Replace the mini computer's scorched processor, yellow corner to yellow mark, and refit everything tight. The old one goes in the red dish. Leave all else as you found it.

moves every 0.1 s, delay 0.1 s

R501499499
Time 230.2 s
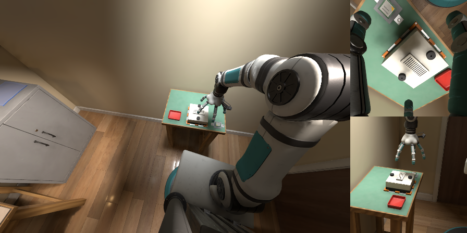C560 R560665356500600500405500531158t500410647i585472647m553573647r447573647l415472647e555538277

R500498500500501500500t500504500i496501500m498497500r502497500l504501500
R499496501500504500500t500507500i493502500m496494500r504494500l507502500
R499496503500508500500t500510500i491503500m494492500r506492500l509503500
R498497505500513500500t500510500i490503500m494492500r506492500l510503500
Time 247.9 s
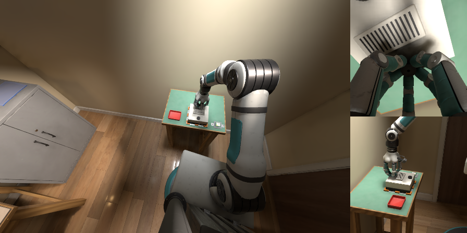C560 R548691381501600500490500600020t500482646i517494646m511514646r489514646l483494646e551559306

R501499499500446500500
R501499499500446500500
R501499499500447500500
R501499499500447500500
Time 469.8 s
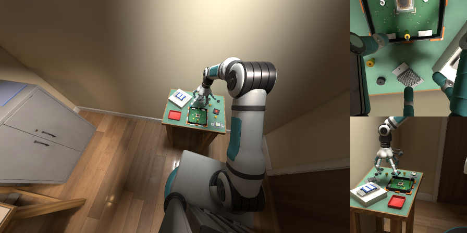C560 R550685390495600499463499593088t500442647i612463630m528539647r471540647l391465633e553562308

R496490478500505500500t500510500m494491489r506491490
R496492477500505500500t500511497m496495493r506492490
R495493477500505501500t500511493m497497494r503496494
R495496478500505501500t500511490m498497497r502497497
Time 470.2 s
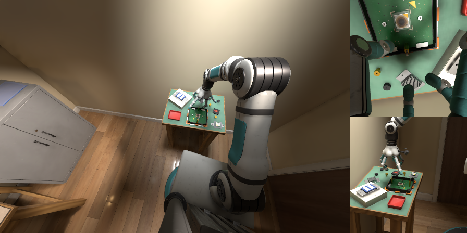C560 R548682381495600500471499596060t500454646i612463630m520528636r480528636l391465633e553554302

R496499478500505501500t500511489
R496503480500505501500t500508495m499498498r501498498
R497507483500505500500t500497503m500501500r501499500
R497512486500504500500t500498501m499500500
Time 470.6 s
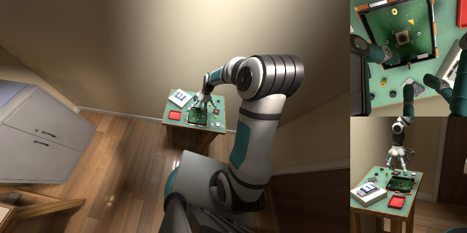C560 R546681372493600500478498598047t500468634i612463630m518525633r482525633l391465633e552550296

R498516489500504501500t500502496
R499519492500504501500t500507495i499500500m497495498r503496498l497499497
R500520494t500500499i500500499m500499500r500500499
R500518496t500500499i502500498m501500500r499501500l496499496
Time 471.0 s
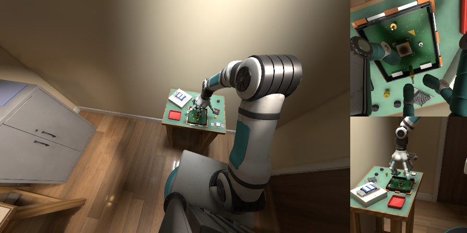C560 R545687368493600501483498599046t500468634i612463630m518525633r482524633l391465633e552551298

R500515498i502499498
R501512499t500501499i502499498
R501509499i503499498
R501507499i504499496
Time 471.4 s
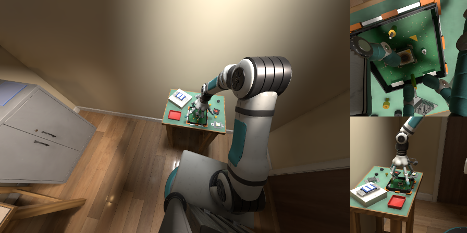C560 R544695367493600501485498599045t500469633i609464633m518524633r482524633l391465633e551554301

R500504499
R500501499
Ri501500499
hold
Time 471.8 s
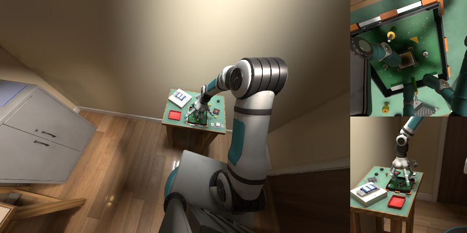C560 R544698367493600501485498599045t500469633i613463629m518524633r482525633l391465633e551555303

hold
R500506499
R500513499
R500518498
R500519498
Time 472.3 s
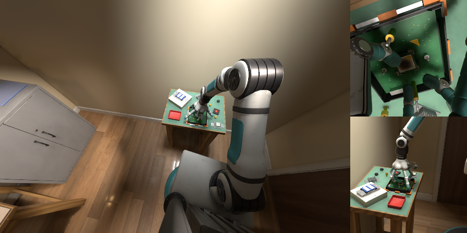C560 R544702367493600501485498599045t500469633i613463629m518524633r482525633l391465633e551557304

R500516498501500500500
R500511499
R500505499
hold
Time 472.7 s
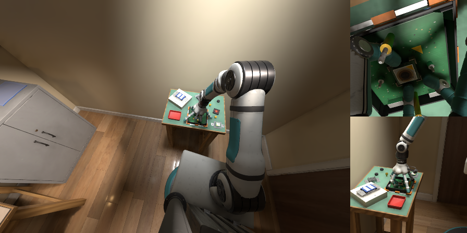C560 R544708367493600501485498599045t500469633i613463629m518524633r482525633l391465633e551561308

R501499499
Rt500502500m498497500r502497500
Rt500503500m497496500r503496500
Rt500503500m497496500r503496500
Rt500504500m497496500r503496500
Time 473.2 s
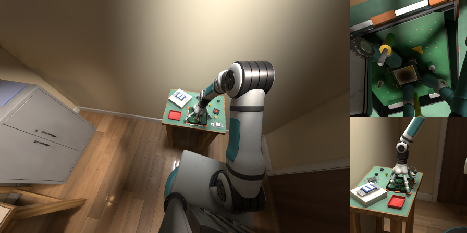C560 R544708367493600501485497599040t500471633i613463629m517522633r484522633l391465633e551561308

Rt500501499m499499499r500500499
Rt500502499i497501503m498499498r501499499l498499498
Ri495501504l499500499
Rt500502499i494502505m498498498l501500500
Ri494502505l501500500
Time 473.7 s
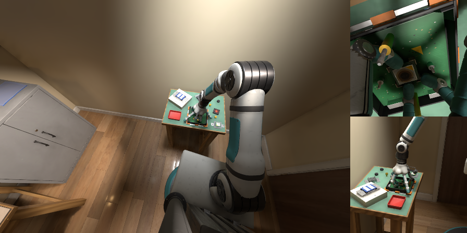C560 R544708367493600501485497599037t500474632i612464630m516521633r485521632l392465633e551561308

hold
Rt500501500i496501503l498499498
Ri496501503
hold
